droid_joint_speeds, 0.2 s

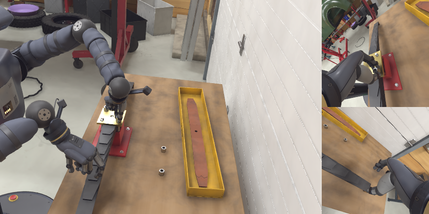R joints 96 70 -73 121 -105 85 -129, 493 -287 200, 0 0 -100, 100 0 0, 61, tips 15 9 125, 24 85 126, 6 85 126, -10 40 66, -22 39 60. L joints 122 -1 -128 73 125 -105 163, 521 78 149, 0 -1 -100, 32 -95 0, 10, tips 15 -33 124, 24 -57 124, 6 -60 124, -10 -43 56, -22 -42 51. Torso joints 596. Base. Camera 731 -982 892, -4 85 -53, 99 10 8

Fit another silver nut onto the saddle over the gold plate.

[0.00, -0.02, 0.00, -0.01, 0.00, 0.01, 0.00, 0.36, 0.000, 0.000, 0.000, 0.000, 0.000, 0.000, 0.000, 0.000, 0.000, 0.000, 0.000, 0.000, 0.000, 0.000, 0.000, 0.23, 0.31, 0.23, 0.98, -1.05, 0.59, -1.22, 1.00, 0.000, 0.000, 0.000, 0.000, 0.000, 0.000, 0.000, 0.000, 0.000, 0.000, 0.000, 0.000, 0.000, 0.000, 0.000, -0.001, 0.000, 0.000, 0.00]
